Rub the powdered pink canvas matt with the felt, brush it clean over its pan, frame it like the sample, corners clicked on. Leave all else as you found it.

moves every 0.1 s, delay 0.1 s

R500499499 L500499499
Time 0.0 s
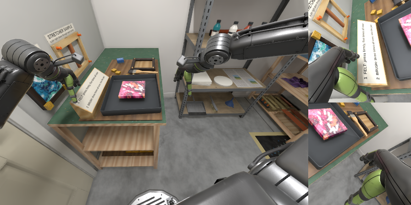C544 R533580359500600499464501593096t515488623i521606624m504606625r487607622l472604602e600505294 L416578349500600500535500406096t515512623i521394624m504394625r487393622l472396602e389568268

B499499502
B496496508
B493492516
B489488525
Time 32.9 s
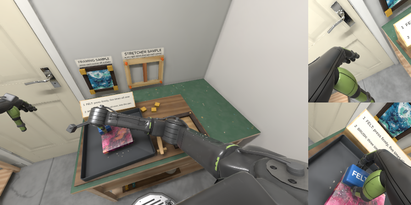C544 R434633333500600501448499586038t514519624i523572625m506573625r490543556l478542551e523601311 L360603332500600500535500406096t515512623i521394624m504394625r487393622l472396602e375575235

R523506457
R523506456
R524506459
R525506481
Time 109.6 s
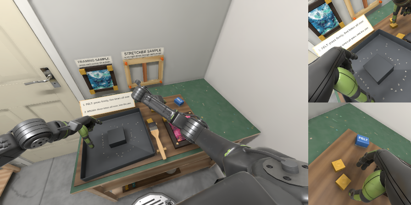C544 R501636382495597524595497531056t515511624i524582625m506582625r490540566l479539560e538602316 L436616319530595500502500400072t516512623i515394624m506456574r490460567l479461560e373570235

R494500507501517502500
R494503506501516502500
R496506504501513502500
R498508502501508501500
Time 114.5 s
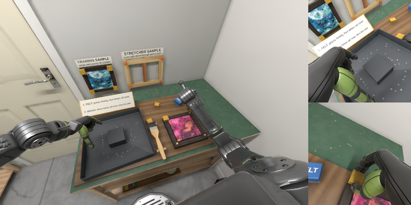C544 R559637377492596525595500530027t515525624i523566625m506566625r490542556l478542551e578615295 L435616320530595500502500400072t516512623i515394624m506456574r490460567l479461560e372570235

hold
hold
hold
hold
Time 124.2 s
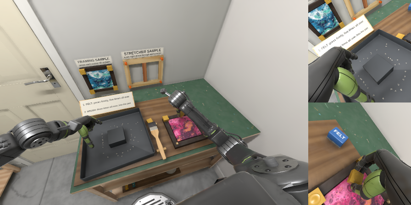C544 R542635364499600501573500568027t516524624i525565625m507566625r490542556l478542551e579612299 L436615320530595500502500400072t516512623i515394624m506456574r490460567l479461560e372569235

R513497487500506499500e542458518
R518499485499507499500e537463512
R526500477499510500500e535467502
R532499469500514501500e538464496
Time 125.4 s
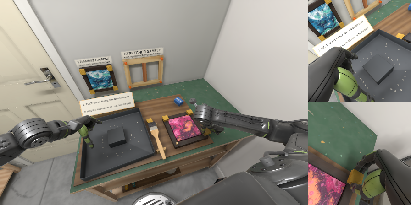C544 R572639336500600500595500531027t516524624i525565625m507566625r490542556l478542551e614579293 L435615320530595500502500400072t516512623i515394624m506456574r490460567l479461560e372570235

hold
hold
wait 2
R499499499
hold
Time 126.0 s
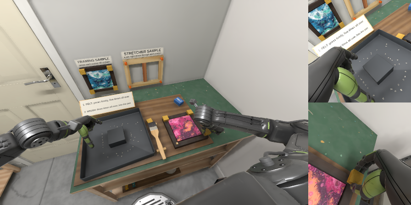C544 R572639336500600500595500531027t516524624i525565625m507566625r490542556l478542551e614579293 L435615320530595500502500400072t516512623i515394624m506456574r490460567l479461560e372569235

R499499499
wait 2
R499502496500501501500
R497505494499502502500
R498506495
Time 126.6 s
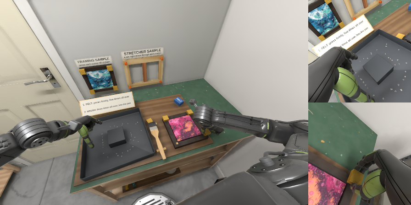C544 R571640335498600499596502529027t516524624i525565625m507566625r490542556l478542551e614580293 L435615320530595500502500400072t516512623i515394624m506456574r490460567l479461560e372569235

R499507498
R500510499
R500513499
R500514499
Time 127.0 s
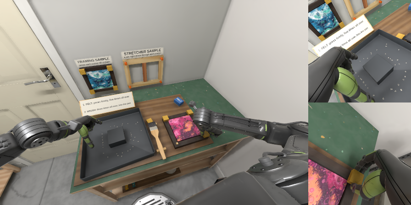C544 R571644335498600499596502529027t516524624i525565625m507566625r490542556l478542551e614582292 L435615320530595500502500400072t516512623i515394624m506456574r490460567l479461560e372569235

R500516498
R500519498t503536486r500501500
R500520499
hold
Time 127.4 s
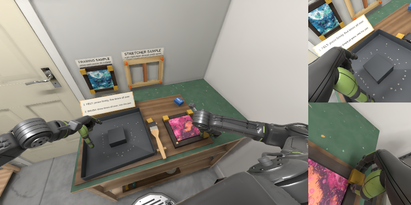C544 R572646337498600501596501529026t515523624i525565625m507565624r490543556l478542551e614582294 L436615320530595501502500400072t516512623i515394624m506456574r490460567l479461560e373570237

R500518498
R499510498
R499501498
R499497498
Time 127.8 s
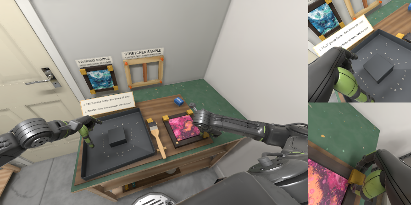C544 R571645335498600500596502529027t516523624i525565625m507565624r490543556l478542551e614582292 L436615320530595500502500400072t516512623i515394624m506456574r490460567l479461560e372570236

R499495498
R499494498
hold
hold
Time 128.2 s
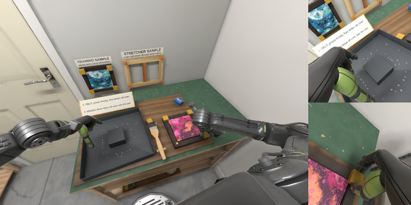C544 R571644334498600499596502529027t516523624i525565625m507565625r490543556l478542551e613582292 L435615320530595500502500400072t516512623i515394624m506456574r490460567l479461560e372569235

hold
R500500499t502528491i497487496m499488495
R500502499t500510498i499496499m499496499
R500501499t500499500i500501500m500501500
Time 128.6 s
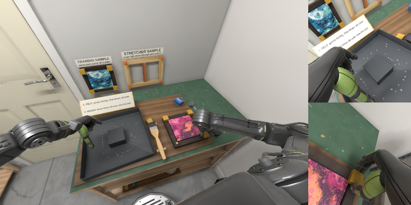C544 R571644334498600499596502529027t516523624i524565625m507565625r490543556l478542551e613582292 L435615320530595500502500400072t516512623i515394624m506456574r490460567l479461560e372569235

R500498499t500497500i501503500m500503500
R499492499t500496500i501505500m501505500
R498484499t500486499i500518500m500518500r500498504l501498503
R494478500t500482499i499522500m500522500r500499504l501497504
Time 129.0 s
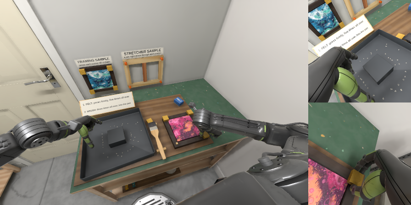C544 R571641335498600499596502529040t516517624i525572625m507573625r490542556l478542551e614581292 L435615320530595500502500400072t516512623i515394624m506456574r490460567l479461560e372569235

R489476502500499500500t500486500i499517500m499517500r500498507l500498504e495494511
R485478502t499494500l501498503e493485520
R480486504500499500500r500500504l501498503e489483526
R474495505500499500500r500500502l501499503e483488529
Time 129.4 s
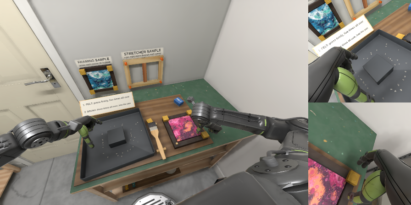C544 R564633336498600499595502531070t515504624i524589625m507589625r490540563l479539556e611576300 L435616320530595500502500400072t516512623i515394624m506456574r490460567l479461560e372570235

R472498506500498500500r500500502e479491529
R466499507500498500500r500500502e473492532
R458499509500498500500l500501501e464493536
R452498511500497500500r500500501e458494536
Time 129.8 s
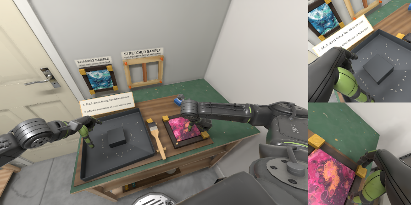C544 R552634339499600499594502533070t515504624i524589625m507589625r490541565l479538558e598573314 L435616320530595500502500400072t516512623i515394624m506456574r490460567l479461560e372570235

R450498512500497500500e455497532
R450498511500497500500l500500501e454499527
R451499510500497500500e453498523
R450499510501496500500e452495520
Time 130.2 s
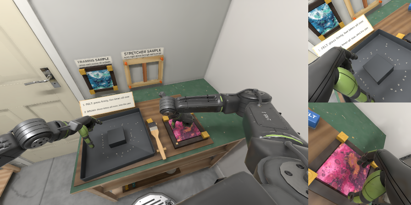C544 R530633344500600499593501537070t515504624i524589625m507589625r490540566l478539559e578571326 L436616320530595500502500400072t516512623i515394624m506456574r490460567l479461560e372570235

R450499511501496501500e450486518
R450499511500497501500e448480515
R451499511500497500500e447477511
R451499511500497500500e447481506
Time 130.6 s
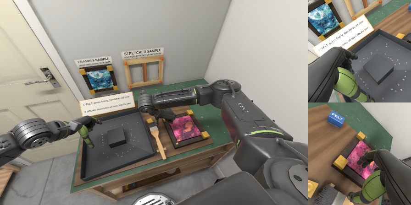C544 R508633349500600500591500542070t515504624i524589625m507589625r490540566l478539560e555564333 L436616319530595500502500400072t516512623i515394624m506456574r490460567l479461560e373570235

R452498511500497500500e451493500
R455501510500497500500e454501496
R461507508500497501500
R472512506
